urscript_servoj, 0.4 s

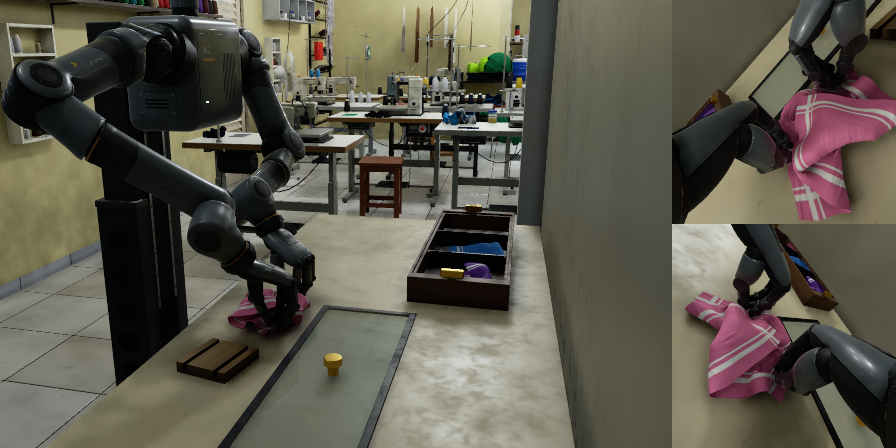R joints -18 80 -25 114 85 -21 -35, 380 -367 24, 1 2 -100, 74 67 2, 0, tips 16 42 123, 24 56 125, 6 55 125, -13 55 122. L joints 33 -5 -88 74 -5 -74 85, 370 -229 17, 0 1 -100, -96 28 0, 0, tips 16 -38 123, 24 -52 125, 6 -50 124, -13 -48 120. Torso joints 759. Base. Camera 792 -1398 501, -26 93 -26, 96 27 -1
servoj([-0.3209, 1.3936, -0.4420, 1.9903, 1.4911, -0.3645, -0.6040]) # right
rq_move(255) # right
set_thumb([0.016, 0.042, 0.123]) # right
set_index([0.024, 0.056, 0.125]) # right
set_middle([0.006, 0.055, 0.125]) # right
set_ring([-0.013, 0.055, 0.122]) # right
servoj([0.5812, -0.0947, -1.5356, 1.2960, -0.0910, -1.2917, 1.4773]) # left
rq_move(255) # left
set_thumb([0.016, -0.038, 0.123]) # left
set_index([0.024, -0.052, 0.125]) # left
set_middle([0.006, -0.050, 0.124]) # left
set_ring([-0.013, -0.048, 0.120]) # left
set_torso([0.759])
set_base([0.000, 0.000, 0.0000])

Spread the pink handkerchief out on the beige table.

servoj([-0.3209, 1.3956, -0.4405, 1.9903, 1.4966, -0.3671, -0.6065]) # right
rq_move(166) # right
set_thumb([0.017, 0.022, 0.124]) # right
set_index([0.026, 0.072, 0.124]) # right
set_middle([0.006, 0.072, 0.124]) # right
set_ring([-0.015, 0.072, 0.121]) # right
servoj([0.5808, -0.0972, -1.5373, 1.2843, -0.0879, -1.2858, 1.4782]) # left
set_thumb([0.019, -0.057, 0.116]) # left
set_index([0.023, -0.042, 0.120]) # left
set_middle([0.006, -0.045, 0.121]) # left
set_ring([-0.012, -0.049, 0.120]) # left
set_base([0.000, 0.000, 0.0003])
